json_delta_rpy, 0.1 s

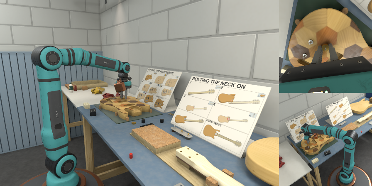R 580 103 66, 0 0 -100, 56 -83 0, 22. Camera -194 -1032 405, 62 76 -22, 77 -63 0

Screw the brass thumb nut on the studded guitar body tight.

{"arm": {"grip": 0.29}}
